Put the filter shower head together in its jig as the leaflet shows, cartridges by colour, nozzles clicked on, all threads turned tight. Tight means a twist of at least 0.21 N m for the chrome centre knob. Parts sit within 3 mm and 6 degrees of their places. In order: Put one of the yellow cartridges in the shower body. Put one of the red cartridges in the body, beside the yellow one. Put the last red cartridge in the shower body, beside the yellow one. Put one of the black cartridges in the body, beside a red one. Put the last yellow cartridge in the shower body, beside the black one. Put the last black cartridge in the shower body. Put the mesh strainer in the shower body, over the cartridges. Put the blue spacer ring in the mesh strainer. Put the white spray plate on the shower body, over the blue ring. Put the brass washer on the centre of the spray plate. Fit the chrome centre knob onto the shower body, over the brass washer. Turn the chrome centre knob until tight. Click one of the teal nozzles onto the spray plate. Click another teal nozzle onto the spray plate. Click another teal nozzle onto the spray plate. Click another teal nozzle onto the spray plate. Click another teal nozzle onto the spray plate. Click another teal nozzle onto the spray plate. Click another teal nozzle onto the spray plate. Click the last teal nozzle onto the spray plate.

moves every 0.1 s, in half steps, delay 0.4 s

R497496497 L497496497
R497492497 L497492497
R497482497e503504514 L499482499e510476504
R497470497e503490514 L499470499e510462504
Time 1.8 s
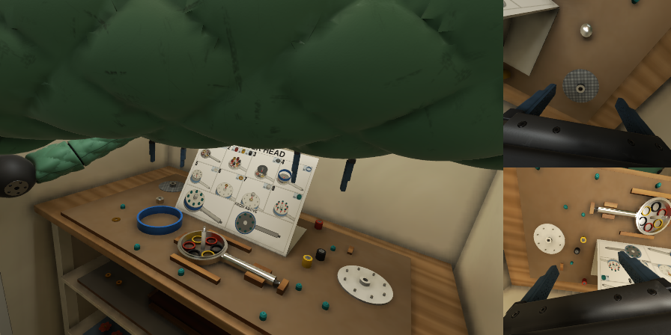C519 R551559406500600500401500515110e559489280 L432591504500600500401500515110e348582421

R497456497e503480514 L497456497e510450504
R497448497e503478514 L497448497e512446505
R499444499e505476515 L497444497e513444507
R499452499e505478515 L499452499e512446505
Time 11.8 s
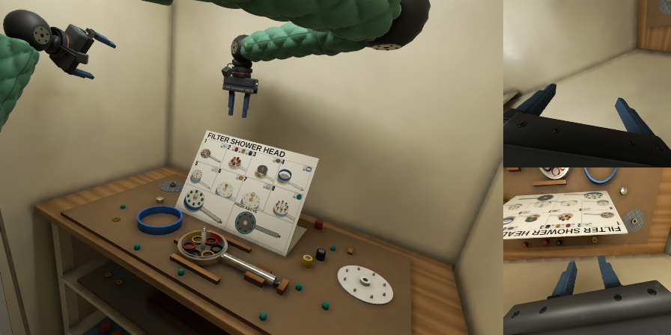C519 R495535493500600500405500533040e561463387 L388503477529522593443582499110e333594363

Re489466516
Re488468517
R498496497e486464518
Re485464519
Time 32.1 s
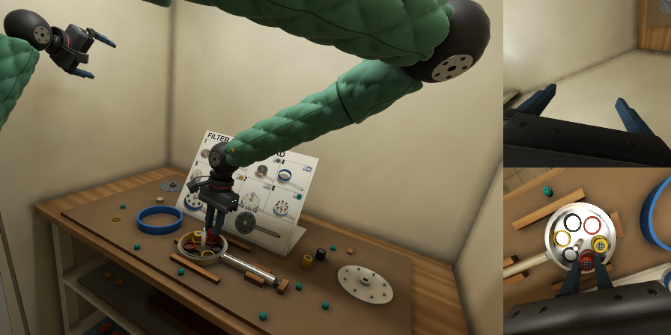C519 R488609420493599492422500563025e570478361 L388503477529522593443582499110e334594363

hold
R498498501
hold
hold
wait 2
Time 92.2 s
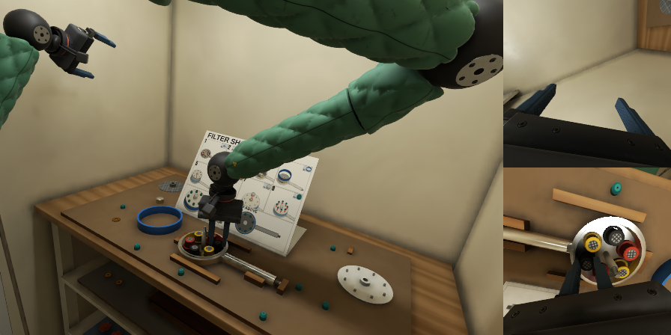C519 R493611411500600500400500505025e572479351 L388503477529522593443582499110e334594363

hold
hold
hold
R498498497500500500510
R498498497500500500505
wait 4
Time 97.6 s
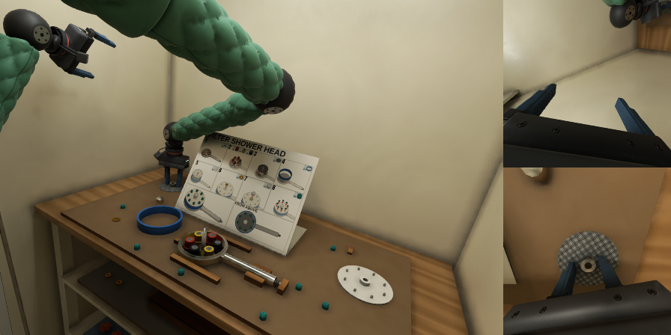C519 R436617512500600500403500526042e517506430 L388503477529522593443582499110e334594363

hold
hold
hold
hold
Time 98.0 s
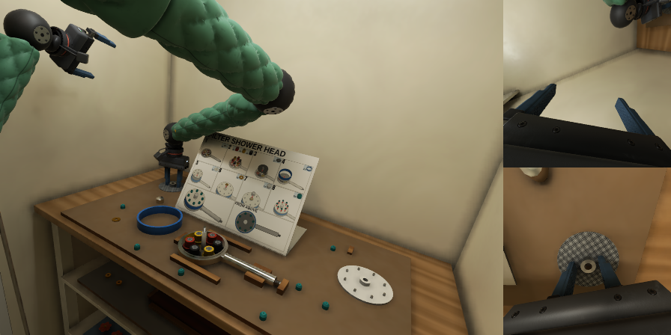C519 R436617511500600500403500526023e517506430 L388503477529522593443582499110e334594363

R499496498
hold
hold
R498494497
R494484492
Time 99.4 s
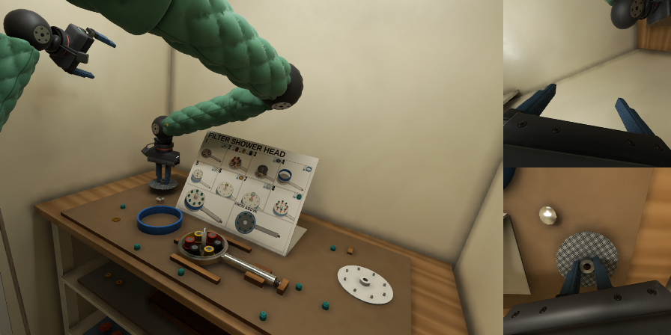C519 R426608494500600501403500526024e522501427 L388503477529522593443582499110e334594363

R582482394
R590484400
R591484405
R589484409e570466408
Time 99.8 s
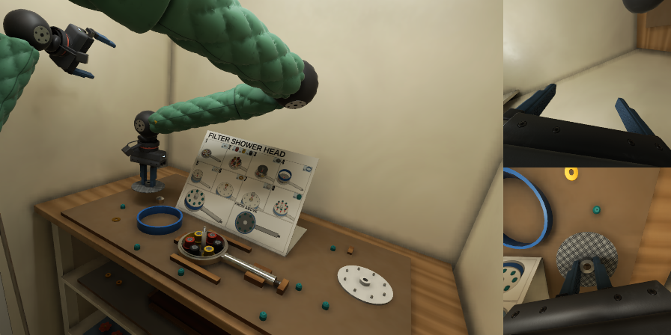C519 R427601469500600501403500526024e535499417 L388503477529522593443582499110e334594363

R589484406
R589484406
R589486406499502498500
R591484405
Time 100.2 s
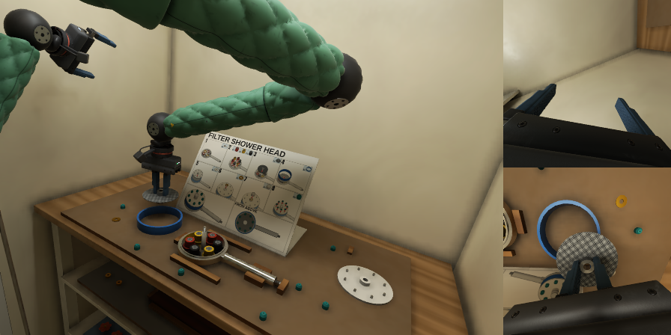C519 R446598448500600500403500526024e553493396 L388503477529522593443582499110e334594363

R586484411
R576488421
R560494436
R543502451
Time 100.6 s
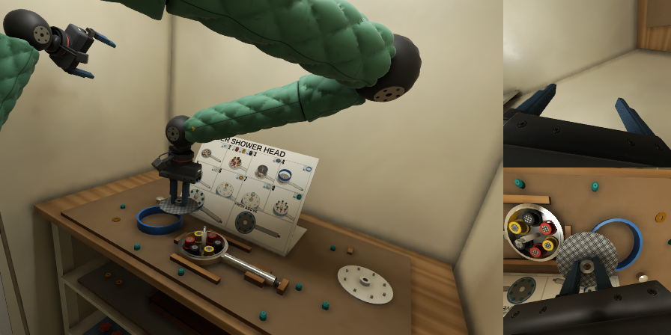C519 R466596429500600500404500526024e566485371 L388503477529522593443582499110e334594363

R525510470
R510514487
R502510496
hold
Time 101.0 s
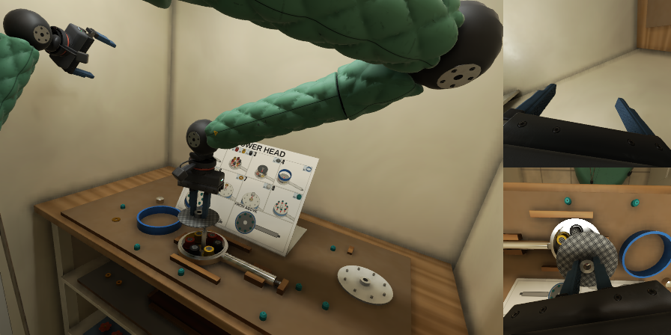C519 R481594414500600500404500526024e572478351 L388503477529522593443582499110e334594363

hold
hold
R498500497
R499504498
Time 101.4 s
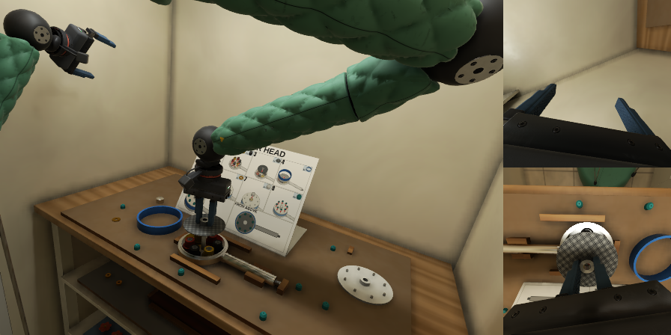C519 R484597411500600500404500526024e572478350 L388503477529522593443582499110e334594363

R499510498
R499514498
R499512498
R499510498
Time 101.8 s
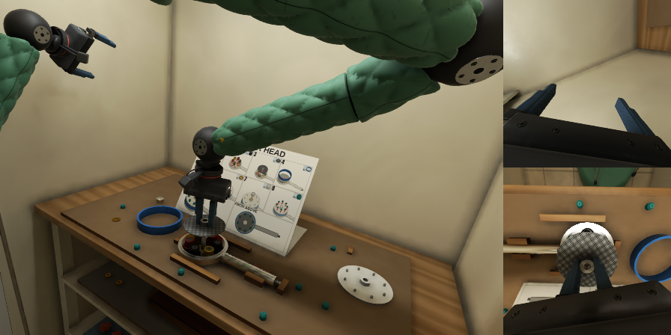C519 R484597411500600500404500526024e572478350 L388503477529522593443582499110e334594363

hold
hold
R496496498
hold
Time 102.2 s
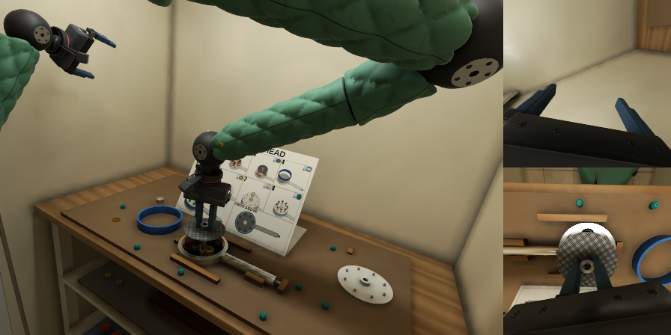C519 R484600411500600500404500526024e572479352 L388503477529522593443582499110e334594363

hold
hold
hold
hold
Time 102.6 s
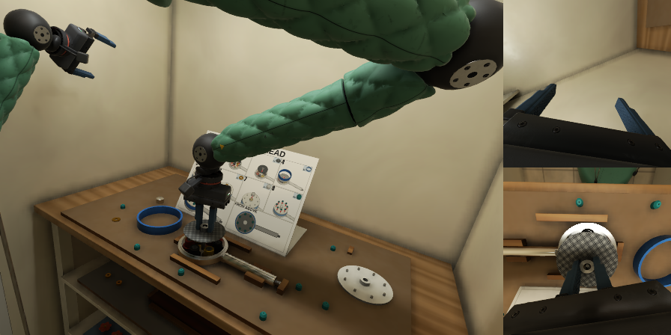C519 R484601411500600500404500526024e572480352 L388503477529522593443582499110e334594363

hold
R498500497
R499504496
R500506497
R499506498
R499508498
R498508497
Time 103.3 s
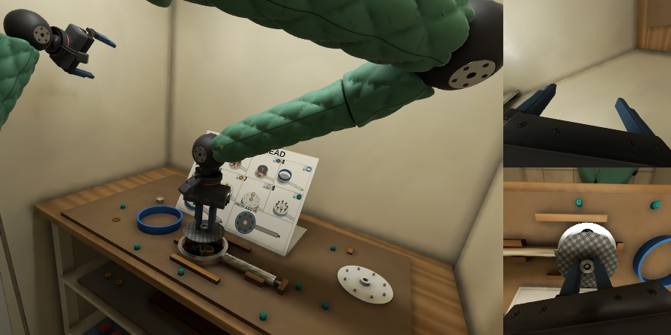C519 R484602411500600500404500526024e572480352 L388503477529522593443582499110e334594363

R498506497
R499506498
R499508498
R498508497
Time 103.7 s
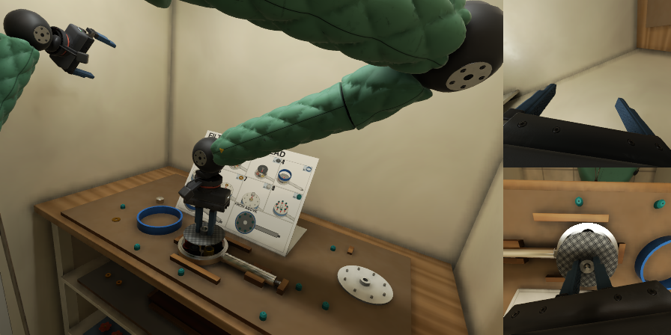C519 R484604411500600500404500526024e572481353 L388503477529522593443582499110e334594363

R498508497e498498514
R499508498e497500515
R499508498
R498508497
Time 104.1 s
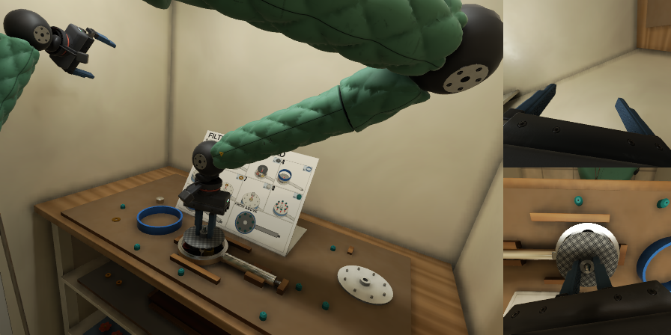C519 R484607411500600500404500526024e571482354 L388503477529522593443582499110e334594363

R498506497
R498504497
R499502498
hold
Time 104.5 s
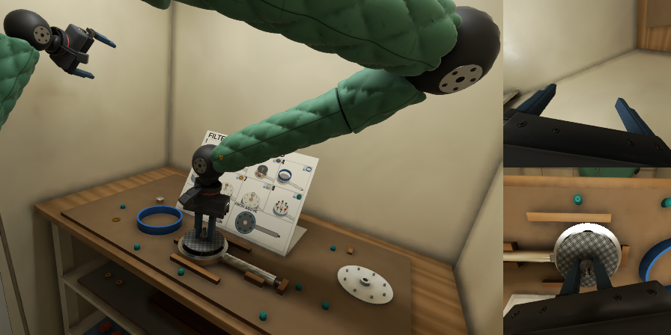C519 R484609411500600500404500526024e571482356 L388503477529522593443582499110e334594363

hold
hold
R499498498
hold
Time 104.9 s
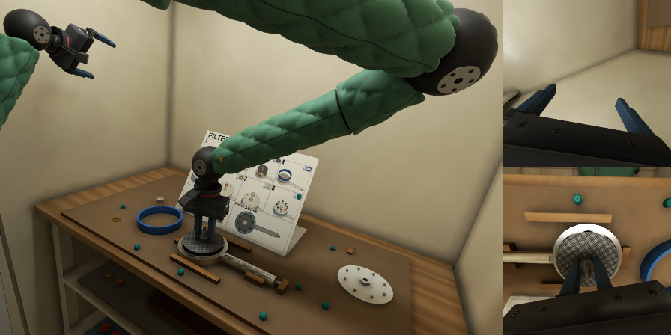C519 R484609411500600500404500526024e571482356 L388503477529522593443582499110e334594363

hold
hold
R498496497
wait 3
R499498498500500500512
hold
hold
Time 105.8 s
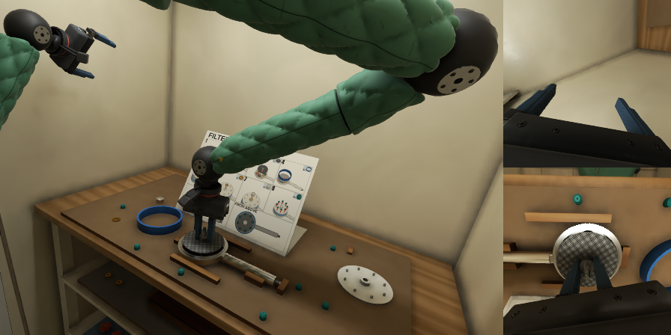C519 R484609411500600500404500526024e571482356 L388503477529522593443582499110e334594363

hold
R498494497
R498484497
R496466498
R490438500
R477416503500500500489
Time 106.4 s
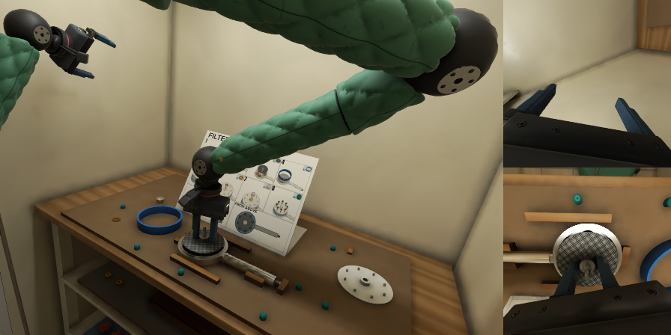C519 R484609411500600500404500526036e571482356 L388503477529522593443582499110e334594363

R446424511
R418450525
R416498552
R429534572e459544614
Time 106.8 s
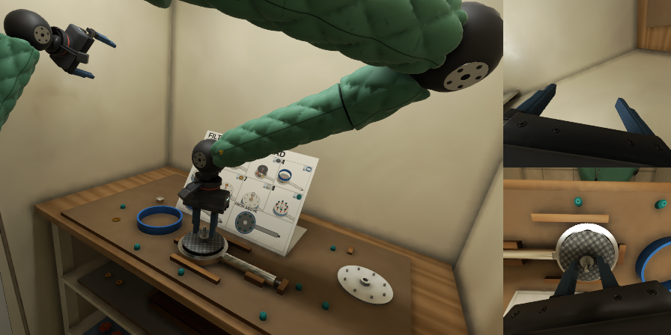C519 R483600411500600500404500526036e572479352 L388503477529522593443582499110e334594363

R451548578e460536602
R466546571
R481542550
R484538532
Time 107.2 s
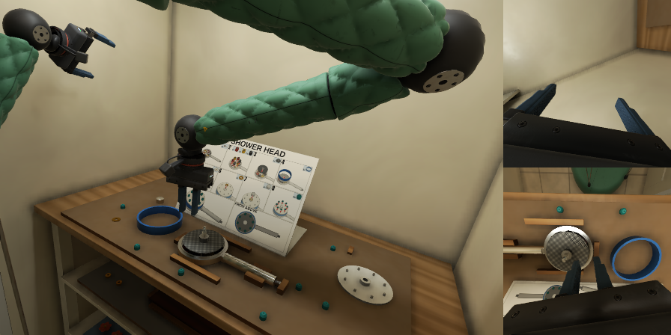C519 R468594419500600500404500526025e566485370 L387503477528522593443582499110e334594363

R491526515
R496518505
hold
R497500500
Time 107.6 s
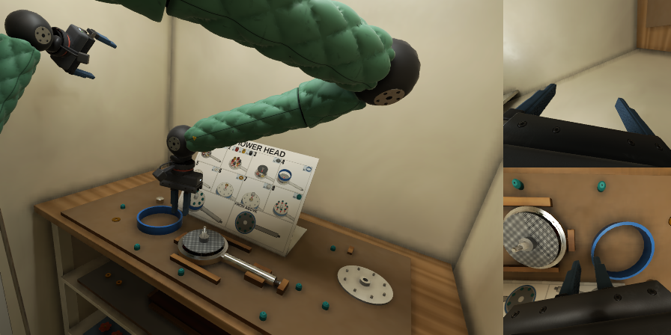C519 R462605433500600499404500527025e560491383 L388503477529522593443582499110e334594363

hold
hold
R498504501
R498512504
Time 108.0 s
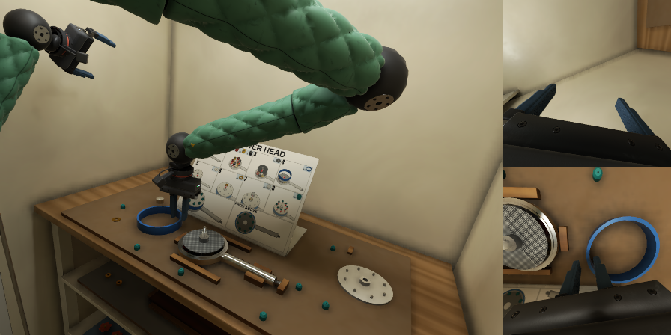C519 R461608435500600500404500526025e559493385 L388503477529522593443582499110e334594363

R498518504
R497520502
R497516500
R498512497
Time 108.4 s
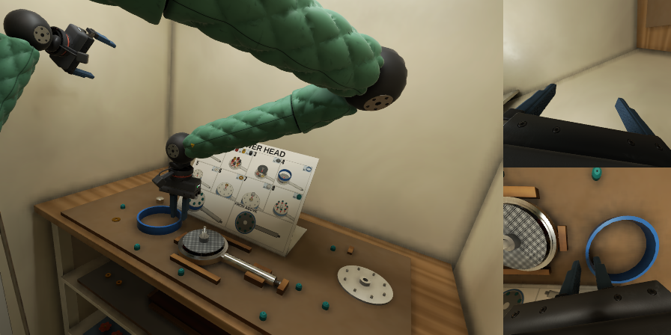C519 R461609435500600500404500526025e558493385 L388503477529522593443582499110e334594363

hold
hold
R499496498500500500476
R499498498
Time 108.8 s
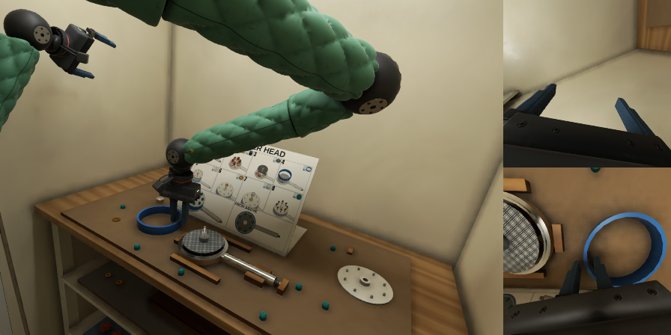C519 R461613436500600500404500526025e557495386 L388503477529522593443582499110e334594363

hold
hold
hold
hold
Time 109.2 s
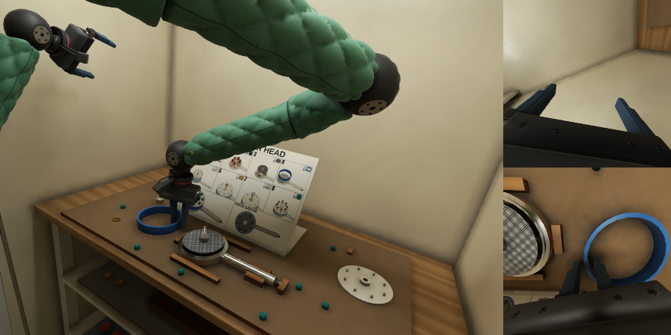C519 R461614436500600500404500526025e557496386 L388503477529522593443582499110e334594363

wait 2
R499484496
R501468492
R512446476
R524430456
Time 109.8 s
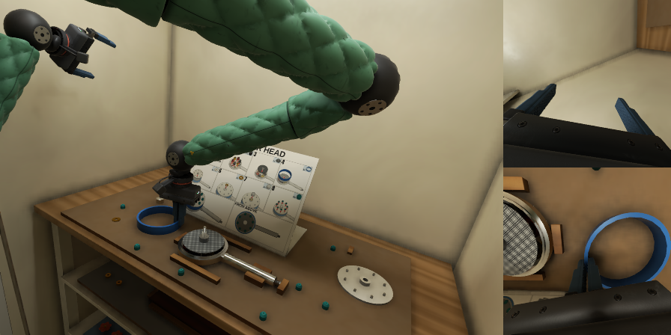C519 R461614436500600500404500526005e557496386 L388503477529522593443582499110e334594363

R540428434e543448424
R552436420
R567444416
R579456422500500500500
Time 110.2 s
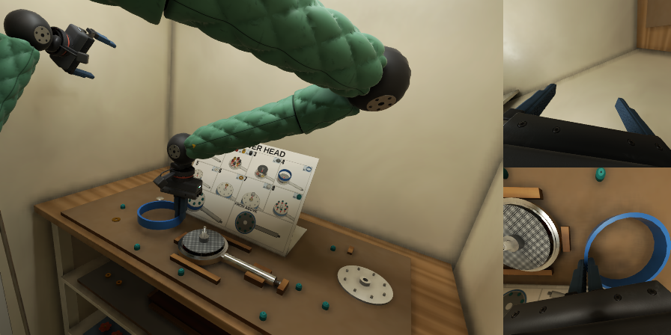C519 R464605431500600500404500526005e562490379 L388503477529522593443582499110e334594363

R595474437
R602492452
R591518468
R573540480
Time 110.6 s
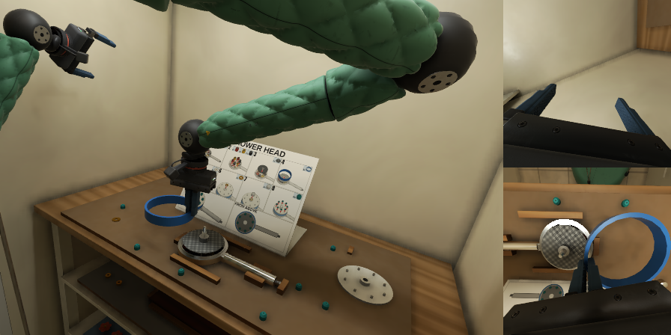C519 R478593415500600500404500526005e571479356 L388503477529522593443582499110e334594363

R540550490
R521550494
R506536498
R499520496
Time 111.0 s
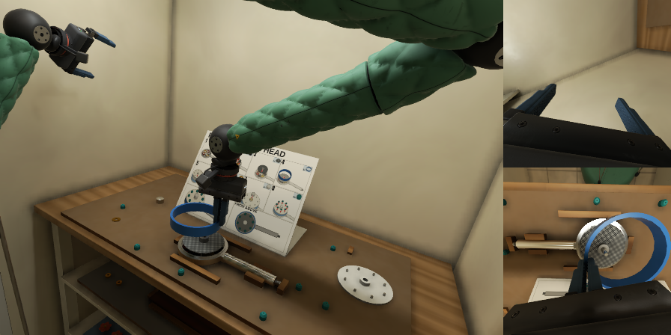C519 R496596408500600500404500526005e575472338 L388503477529522593443582499110e333594363

R498506497
hold
R498496497
hold
